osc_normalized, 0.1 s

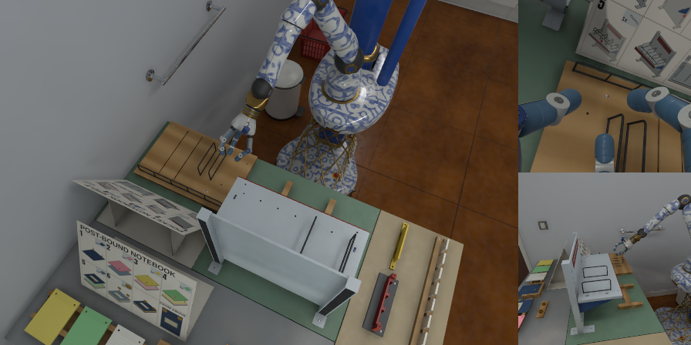R 591 -243 188, 75 -13 -65, -18 -98 -1, 44, tips 0 -31 147, 26 15 147, -26 15 147. Base. Camera 1152 129 1264, -44 -20 -88, -43 90 1

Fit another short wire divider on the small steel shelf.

[-0.055, -0.096, -0.094, 0.000, 0.000, 0.000, 0.37, 0.000, 0.000, 0.000, 0.000, 0.000, 0.000, 0.000, 0.000, 0.000, 0.000, 0.000, 0.000]
